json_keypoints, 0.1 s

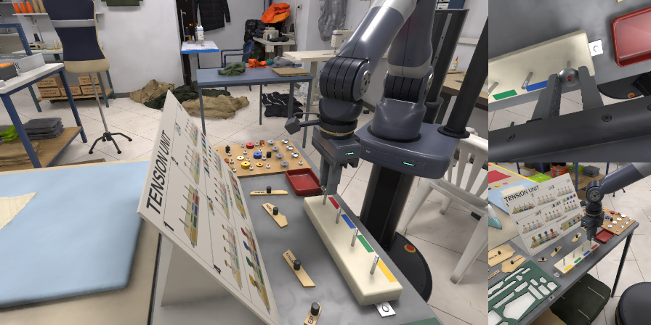R 547 -2 84, -2 0 -100, -62 -78 1, 25. Base. Camera 1023 185 419, -64 -58 -50, -66 75 -2
{"arm": {"points": [548.8, -2.5, 204.3, 560.4, 15.6, 84.2, 532.6, -19.5, 84.6]}, "base": [0.0, 0.0, 0.000]}

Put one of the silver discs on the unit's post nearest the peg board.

{"arm": {"points": [548.7, -2.7, 199.7, 558.7, 13.0, 79.5, 534.6, -17.4, 79.8]}, "base": [0.0, 0.1, 0.000]}
